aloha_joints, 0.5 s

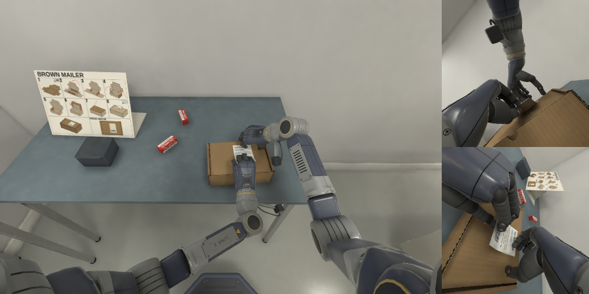R joints 19 37 -30 73 42 -70 -73, 608 -129 99, 37 -13 -92, 28 96 -2, 41, tips 15 18 125, 21 74 125, 4 75 126, -12 76 122, -27 78 109. L joints -38 17 -23 61 -98 -63 106, 528 -92 106, 86 4 -50, -50 3 -86, 0, tips 15 -42 125, 21 -55 125, 5 -53 125, -12 -51 120, -28 -51 110. Torso joints 634. Base. Head 0 50. Camera 108 -1 691, 64 0 -77, 0 -100 0
[-0.665, 0.295, -0.405, 1.066, -1.718, -1.093, 1.847, 0.00, 0.015, -0.042, 0.125, 0.021, -0.055, 0.125, 0.005, -0.053, 0.125, -0.012, -0.051, 0.120, -0.028, -0.051, 0.110, 0.338, 0.638, -0.530, 1.271, 0.735, -1.225, -1.266, 0.43, 0.015, 0.018, 0.125, 0.021, 0.074, 0.125, 0.004, 0.075, 0.126, -0.012, 0.076, 0.122, -0.027, 0.078, 0.109, 0.634, 0.000, 0.000, 0.000, 0.001, 0.872]

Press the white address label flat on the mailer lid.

[-0.667, 0.294, -0.403, 1.094, -1.705, -1.090, 1.819, 0.19, 0.015, -0.027, 0.124, 0.021, -0.065, 0.125, 0.005, -0.065, 0.125, -0.012, -0.063, 0.121, -0.027, -0.065, 0.109, 0.334, 0.639, -0.534, 1.257, 0.728, -1.223, -1.265, 0.47, 0.015, 0.018, 0.125, 0.022, 0.081, 0.126, 0.004, 0.075, 0.126, -0.012, 0.076, 0.122, -0.027, 0.078, 0.109, 0.633, 0.000, 0.000, 0.000, 0.001, 0.872]
